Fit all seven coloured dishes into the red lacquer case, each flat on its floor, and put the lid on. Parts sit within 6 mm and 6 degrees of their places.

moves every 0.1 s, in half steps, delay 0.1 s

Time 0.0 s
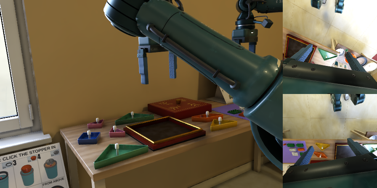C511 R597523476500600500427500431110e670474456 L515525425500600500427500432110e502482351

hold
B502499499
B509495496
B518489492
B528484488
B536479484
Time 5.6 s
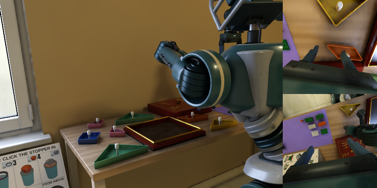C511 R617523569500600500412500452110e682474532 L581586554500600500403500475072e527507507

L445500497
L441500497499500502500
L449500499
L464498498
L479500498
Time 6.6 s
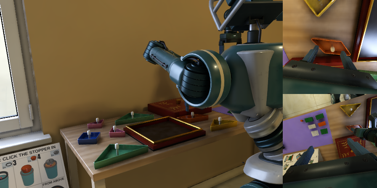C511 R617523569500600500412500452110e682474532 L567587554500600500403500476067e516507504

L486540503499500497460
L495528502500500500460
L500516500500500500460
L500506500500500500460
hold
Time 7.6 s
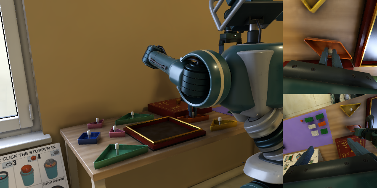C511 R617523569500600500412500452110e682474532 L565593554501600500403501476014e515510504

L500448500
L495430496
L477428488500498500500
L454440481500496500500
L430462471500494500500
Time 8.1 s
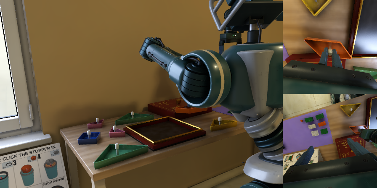C511 R617523569500600500412500452110e682474532 L560577552501600500403501474014e510501499

L411480464500494500500e432478449
L400494459500494500500e429484441
L399498457498492499500
L399500457497492501500
L400500459499494502500
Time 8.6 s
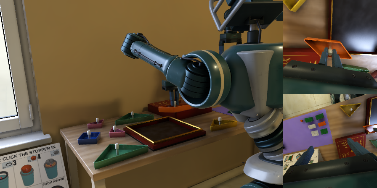C511 R617523569500600500412500452110e682474532 L535575542501600500405501468014e491498484

L400500459499494502500e444502432
L401500458500492500500e451502430
L402500460500492500500e455504430
L409506463500494500500e461510437
L431516472499496502500
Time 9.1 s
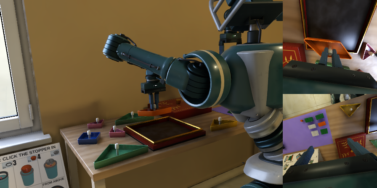C511 R617523569500600500412500452110e682474532 L509575532501600500407501463014e478499466

L456528480
L478534491
L493530497500498500500
L498518499
hold
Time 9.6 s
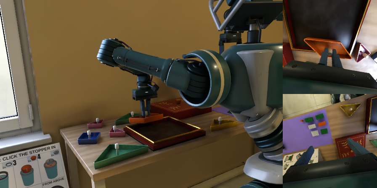C511 R617523569500600500412500452110e682474532 L503582529500600500408500461014e476503463

hold
hold
L501504503
L501510503498502499500
L502516501
L500518500
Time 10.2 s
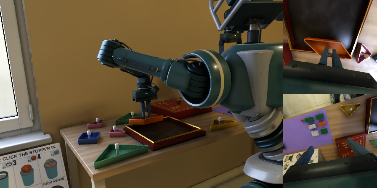C511 R617523569500600500412500452110e682474532 L503584530500600499408500462014e476504464

L500522500
L500528500
L500530500
L500524500
L500512500
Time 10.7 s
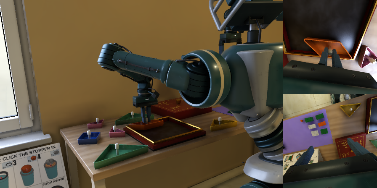C511 R617523569500600500412500452110e682474532 L503591530500600499408500462014e475507466

hold
hold
L502500501500500500540
L502500501500500500540
L500498500500500500540
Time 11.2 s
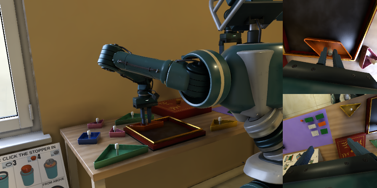C511 R617523569500600500412500452110e682474532 L503591530500600499408500462028e475508466

L500496500500500500540
L500484500500500500535
L498472499
L485458494500494500500e499478482
L468454487500484500500e495476470
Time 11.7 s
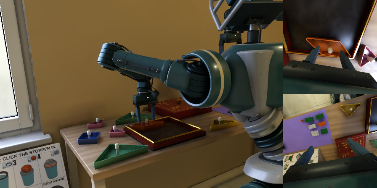C511 R617523569500600500412500452110e682474532 L502586529500600499408500461072e475505464

L439464475500468500500e486484449
L412480466500456500500e478504437
L395492460500448500500e472526430
L392500458500446500500
L398510459500450500500
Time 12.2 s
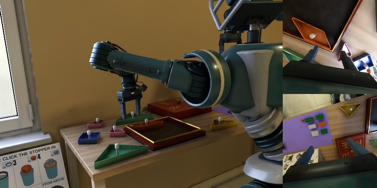C511 R617523569500600500412500452110e682474532 L480581521501600500430500429072e470507448

L413514465500456500500
L441522476499470502500
L468524489499484502500e494526489
L488518497
L496506498500498500500
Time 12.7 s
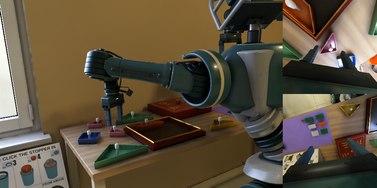C511 R617523569500600500412500452110e682474532 L466586516500600500449500414072e468513442

hold
hold
L499516502500502500460
L498532504500502500460
L497536501500500500460
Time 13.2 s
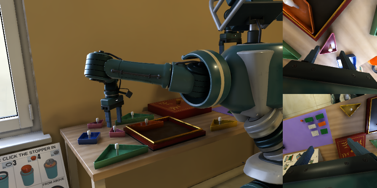C511 R617523569500600500412500452110e682474532 L466589516500600500448500414058e468514443

L499528502500500500460
L500514500500500500460
L500506500500500500460
L500500500
hold
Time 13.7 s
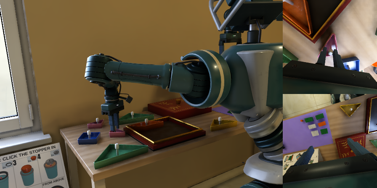C511 R617523569500600500412500452110e682474532 L466592516501600500448500414014e468515444

hold
L500496500
L500486500
L500470500
L502446501
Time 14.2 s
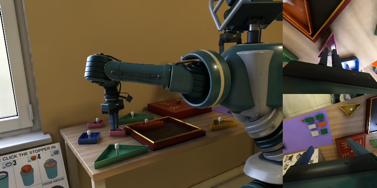C511 R617523569500600500412500452110e682474532 L466590516500600500448500414014e468514443

L511428500
L535430499500502500500
L562446497499504502500e505474493
L586468496499506502500e506476502
L605486497500508500500e506478511
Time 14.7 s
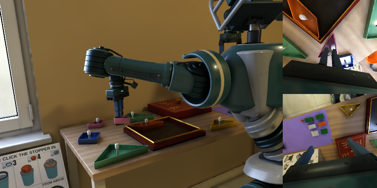C511 R617523569500600500412500452110e682474532 L477575516499600500446500416014e469508441

L614496497499508497500e507482520
L614500497499506497500e508484529
L614500495500506500500e511484537
L614500495500508500500e514480545
L614500497500508500500e518478552
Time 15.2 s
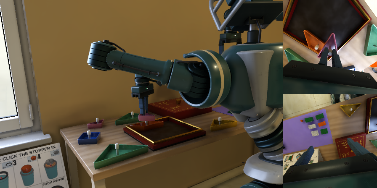C511 R617523569500600500412500452110e682474532 L507575514499600500441500419014e471504449

L614498497500508500500e523478561
L614500497501506498500e530478568
L614500497499506497500e537478573
L612502496498508499500e543476576
L605504497500508500500
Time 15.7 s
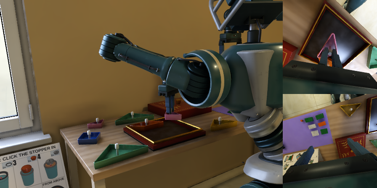C511 R617523569500600500412500452110e682474532 L537575513499600499436499423014e480497468

L583514497
L557526497501502498500
L528534501501502498500
L508532501
L500520500
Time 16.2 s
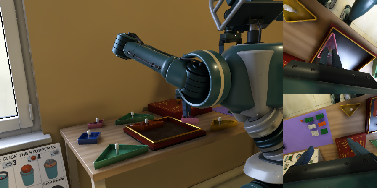C511 R617523569500600500412500452110e682474532 L550581512500600500434500425014e487499479

hold
L500500500
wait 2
L498504499
L498508499
L498514499
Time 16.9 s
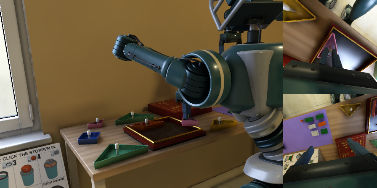C511 R617523569500600500412500452110e682474532 L550583512500600500434500425014e487500480

L500516500
L500524500
L500528500
L500530500
L500524500e505508509
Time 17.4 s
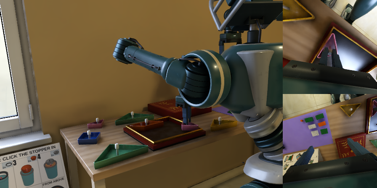C511 R617523569500600500412500452110e682474532 L550589512500600500434500425014e487503482

L500514500e504502506
Le502498501
hold
hold
L500502500500500500540
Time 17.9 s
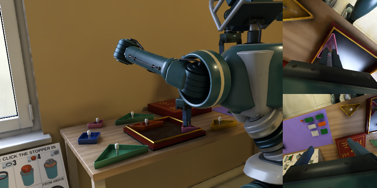C511 R617523569500600500412500452110e682474532 L550590512500600500434500425014e488503482

L499500502500500500540
L499500502500500500540
L500496500500500500540
L501488498500500500538
L502476501
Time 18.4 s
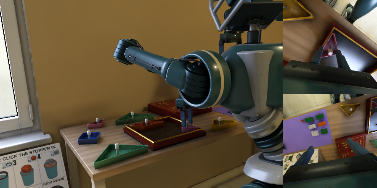C511 R617523569500600500412500452110e682474532 L550590512500600500434500425052e488503482

L511464505
L527458509500496500500
L553466519500492500500
L575480528500490500500
L590492532500488500500e580490565
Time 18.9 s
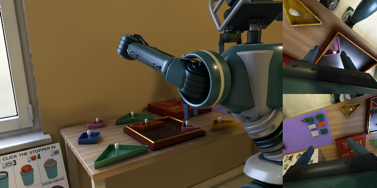C511 R617523569500600500412500452110e682474532 L560581516500600500437500422072e495499487

L597496533500488500500
L600498534500488500500
L599502534500488500500
L587510531500488500500
L572516525501490498500
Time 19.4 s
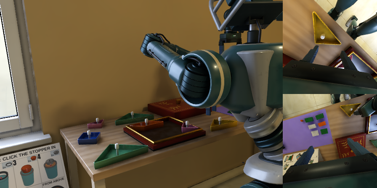C511 R617523569500600500412500452110e682474532 L585582524499600499446499416072e518500502

L545522516501494498500
L522522509
L507516503
hold
hold
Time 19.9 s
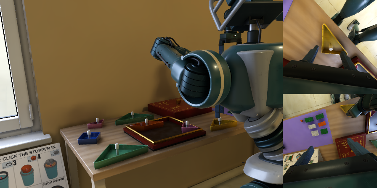C511 R617523569500600500412500452110e682474532 L591586526500600499448499414072e524503505

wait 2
L501514498500498500460
L502528496502498501460
L502534496502500501460
L500526500500500500460
L500516500501500498460
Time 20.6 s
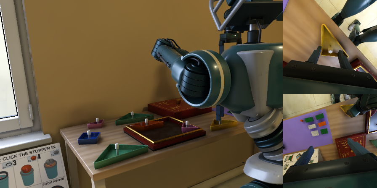C511 R617523569500600500412500452110e682474532 L591591525499600500449500414045e525506506

L500506500501500498460
L498500499500500500500
hold
hold
L500498500
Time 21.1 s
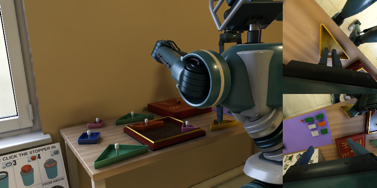C511 R617523569500600500412500452110e682474532 L591592525500600500449500414014e525506506

L500488500
L500472500e500480494
L500448500
L495432502500502500500
L476432505500506500500
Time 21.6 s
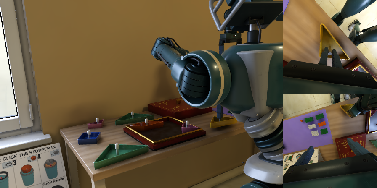C511 R617523569500600500412500452110e682474532 L591585526500600500449500414014e523501504

L454444512500514500500
L430464519498522499500
L410480524500526500500
L399494526500528500500
L396498527500530500500
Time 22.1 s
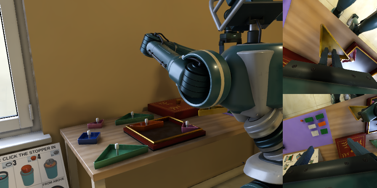C511 R617523569500600500412500452110e682474532 L575574530500600501435501424014e507499497

L396500527499532502500e436512461
L396500527499532502500e444510462
L396500527499530502500
L398500528500530500500
L401502527500530500500
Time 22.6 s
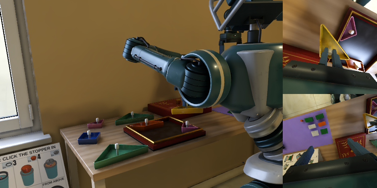C511 R617523569500600500412500452110e682474532 L548574538500600500417500444014e491504487

L408506525500528500500
L430518519500520500500
L454528512500514500500
L479532504
L495528502
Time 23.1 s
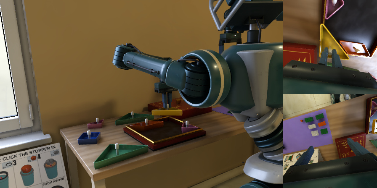C511 R617523569500600500412500452110e682474532 L529579543501600500408501461014e485509482

L502518501
hold
hold
L500498500
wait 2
L501502498499500502500
L501506498501502503500
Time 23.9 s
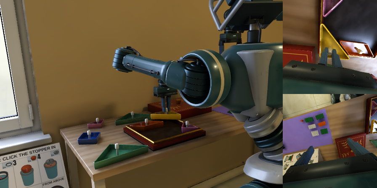C511 R617523569500600500412500452110e682474532 L529582543501600500408501461014e486511483

L501512498
L501518498
L500524500e504506506
L500530500
L500528500
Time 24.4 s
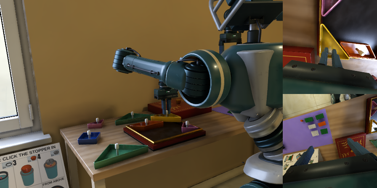C511 R617523569500600500412500452110e682474532 L529587542499600500407500462014e486512484

L500524500
L500514500
hold
hold
L500502500500500500540
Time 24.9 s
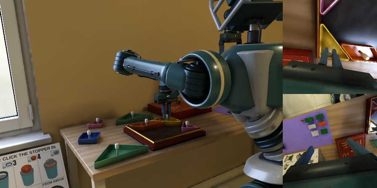C511 R617523569500600500412500452110e682474532 L529590542500600501407500462014e486514484

L500498500500500500540
L500498500500500500540
L500496500502500501540
L500486500500500500539
L496472500500500500500
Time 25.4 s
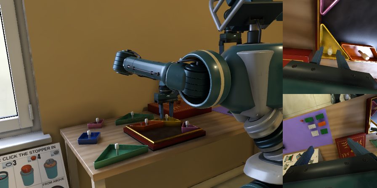C511 R617523569500600500412500452110e682474532 L529589542500600501407500462050e486513484

L480458502502496501500
L458456502503492503500
L426468507505484504500
L401484510507478503500
L388496511509476504500e471498456
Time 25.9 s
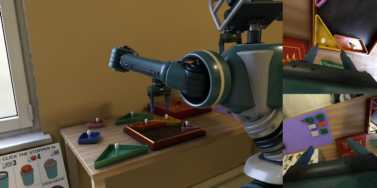C511 R617523569500600500412500452110e682474532 L515581544497600505412500453071e481510476

L383498511510476506500
L383498511510476508500
L381500510508476507500
L381502510508476507500
L381500510508476507500
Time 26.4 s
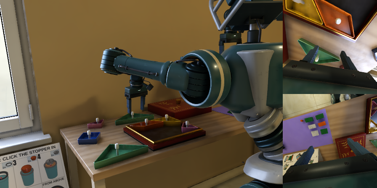C511 R617523569500600500412500452110e682474532 L484580547490599511424500435071e476512468

L381500510508476507500
L383500511509476510500
L381500510509476510500
L384500509507476509500
L391504508505476509500
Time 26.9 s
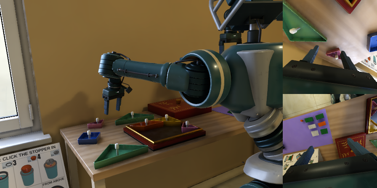C511 R617523569500600500412500452110e682474532 L454581550480597515440500420071e475516468

L406512509505480509500
L437520507504488506500
L468524504503494503500
L490516503
hold
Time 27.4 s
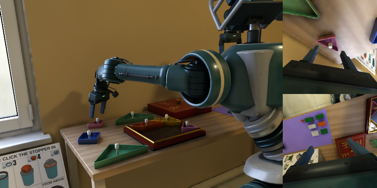C511 R617523569500600500412500452110e682474532 L439585551475596515449500414071e476520472

hold
hold
L501516503500500500460
L500532504500500500460
L500538504500500500460
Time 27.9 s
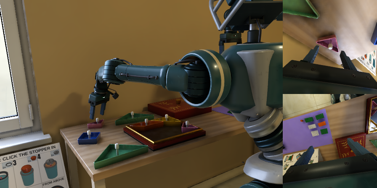C511 R617523569500600500412500452110e682474532 L439588552475596515449500414061e477522473

L499528502500500500460e505506504
L500514500500500500460
L500504500500500500460
L500500500500500500466
hold
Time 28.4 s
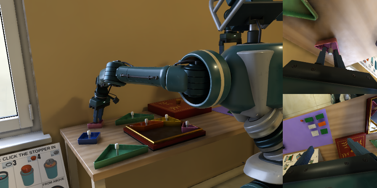C511 R617523569500600500412500452110e682474532 L439592552475596515449500414016e477523474

hold
L502498501
L502486501
L500470500
L501444498
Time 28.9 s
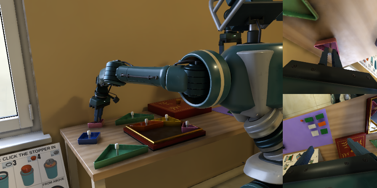C511 R617523569500600500412500452110e682474532 L439589552475596515449500414014e477522474

L508428497500502500500
L531430489500504500500
L556446479500506500500
L580468468500506500500
L597484464500508500500
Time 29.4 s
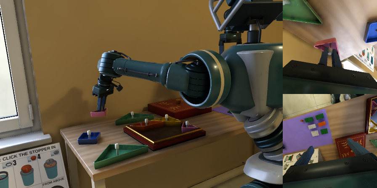C511 R617523569500600500412500452110e682474532 L449574548475595516446500416014e474512465

L606496461498508499500
L607500459498510499500
L607502459498510499500e495482470
L607502459501510498500e498482478
L607502459498508499500
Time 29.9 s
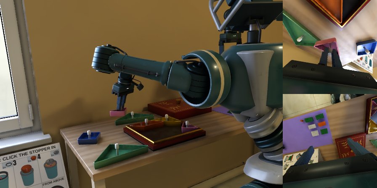C511 R617523569500600500412500452110e682474532 L477574537476595519439500421014e472507455

L607502459498508499500
L607500459498510499500
L606500461501510498500
L606502461501510498500
L599506463498508499500e513482527
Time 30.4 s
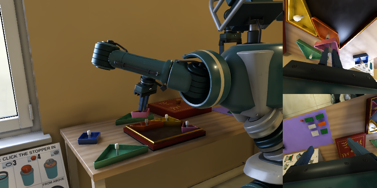C511 R617523569500600500412500452110e682474532 L504574526478595520432500426014e473504456

L579516471498508499500
L555528481
L528536490
L510532497
L500520500
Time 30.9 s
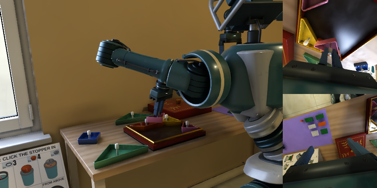C511 R617523569500600500412500452110e682474532 L517580522479596520430500429014e475505462

hold
hold
hold
L500502500
L500506500
L500512500
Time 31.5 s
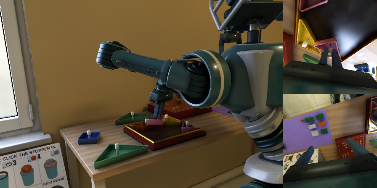C511 R617523569500600500412500452110e682474532 L516582522479596520430500429014e475505462

L500516500
L500524500
L497530501
L498530499
L500524500
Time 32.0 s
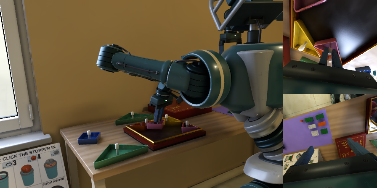C511 R617523569500600500412500452110e682474532 L516588522479596520430500429014e474509464

L502512501
L500504500
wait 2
L500500500500500500540
L500500500500502500540
L500500500500502500540
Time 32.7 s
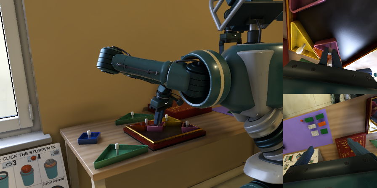C511 R617523569500600500412500452110e682474532 L516590522479596520430500429019e474510464

L500498500500500500540
L500486500500500500540
L498472499
L490462487500496500500
L480460468497492497500e490478455
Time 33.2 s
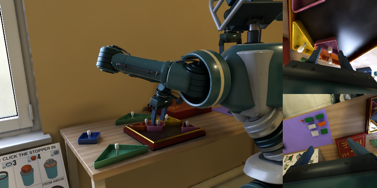C511 R617523569500600500412500452110e682474532 L516586521480596521429500429064e474508462

L462470444494486493500e479488424
L447484422492482493500e472506398
L437496410491478490500e475522382
L436500407491478490500
L438502408492478488500
